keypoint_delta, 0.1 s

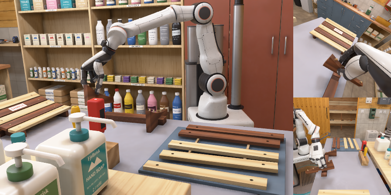R -267 343 1425, 0 97 -22, -93 8 35, 14, tips 21 48 176, 33 83 178, 9 83 178, -14 61 79, -31 60 72. Base. Camera 483, -1 26 96, 100 4 0

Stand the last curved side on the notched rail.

R516506480488501507513498497t502526491i498487495m499486494r499500500l501500500 B500500500
